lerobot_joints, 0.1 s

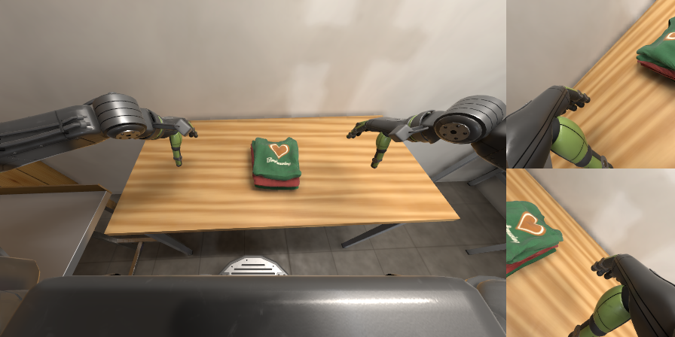R joints 61 85 -59 122 74 -58 26, 436 -332 210, 3 2 -100, 97 26 3, 96, tips 15 -12 123, 21 106 124, 4 106 126, -12 107 121, -28 104 103. L joints 90 63 -90 128 58 -70 61, 445 204 205, 1 0 -100, -99 17 -1, 96, tips 15 12 123, 21 -106 124, 4 -106 126, -13 -106 121, -27 -102 104. Torso joints 459. Base. Head 0 55. Camera 94 -1 597, 57 0 -82, 0 -100 0
{"right_j1.pos": 61.5, "right_j2.pos": 84.8, "right_j3.pos": -58.8, "right_j4.pos": 121.9, "right_j5.pos": 74.0, "right_j6.pos": -57.6, "right_j7.pos": 25.6, "right_grip.pos": 100, "right_thumb_x.pos": 14.9, "right_thumb_y.pos": -12.3, "right_thumb_z.pos": 122.8, "right_index_x.pos": 21.0, "right_index_y.pos": 106.2, "right_index_z.pos": 123.7, "right_middle_x.pos": 4.0, "right_middle_y.pos": 106.1, "right_middle_z.pos": 125.8, "right_ring_x.pos": -12.4, "right_ring_y.pos": 106.8, "right_ring_z.pos": 121.4, "right_little_x.pos": -28.0, "right_little_y.pos": 103.9, "right_little_z.pos": 102.5, "left_j1.pos": 90.2, "left_j2.pos": 63.4, "left_j3.pos": -89.5, "left_j4.pos": 128.5, "left_j5.pos": 58.3, "left_j6.pos": -70.4, "left_j7.pos": 60.9, "left_grip.pos": 100, "left_thumb_x.pos": 14.9, "left_thumb_y.pos": 12.1, "left_thumb_z.pos": 123.0, "left_index_x.pos": 20.9, "left_index_y.pos": -105.9, "left_index_z.pos": 124.0, "left_middle_x.pos": 3.8, "left_middle_y.pos": -106.3, "left_middle_z.pos": 125.7, "left_ring_x.pos": -12.9, "left_ring_y.pos": -106.4, "left_ring_z.pos": 121.5, "left_little_x.pos": -27.2, "left_little_y.pos": -101.8, "left_little_z.pos": 103.6, "t1.pos": 458.7, "forward.pos": 0.0, "left.pos": 0.0, "turn_left.pos": 0.0, "pan.pos": 0.0, "tilt.pos": 55.0}

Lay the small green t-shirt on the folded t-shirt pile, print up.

{"done": true}
